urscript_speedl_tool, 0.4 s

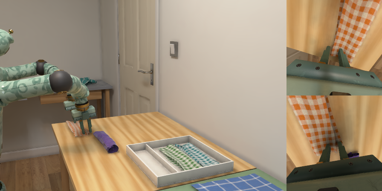R -293 503 1480, 10 99 11, 90 -13 42, 25. L -378 503 1667, 15 99 -1, -90 13 -42, 27. Base. Camera 521, 0 21 98, 100 1 0

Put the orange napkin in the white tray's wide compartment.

speedl(in_tool([0.001, -0.009, 0.001, 0.00, 0.00, 0.00]), a=5) # right
rq_move(215) # right
speedl(in_tool([0.000, 0.009, 0.001, -0.01, 0.00, 0.00]), a=5) # left
rq_move(211) # left
set_base([0.000, 0.000, 0.000])
